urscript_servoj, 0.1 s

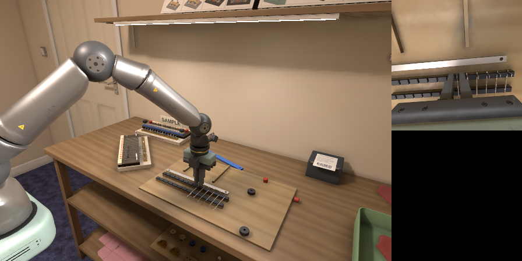R joints 32 45 0 87 0 48 -33, 539 -311 842, 0 1 -100, 1 -100 -1, 11. Torso joints 487. Base. Camera -67 -711 1343, 76 52 -38, 57 -82 0
servoj([0.5608, 0.7889, 0.0024, 1.5150, 0.0039, 0.8420, -0.5760])
rq_move(231)
set_torso([0.487])
set_base([0.000, 0.000, 0.0000])

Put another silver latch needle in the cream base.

servoj([0.5605, 0.7968, 0.0025, 1.5169, 0.0024, 0.8303, -0.5781])
set_base([0.000, 0.000, -0.0001])
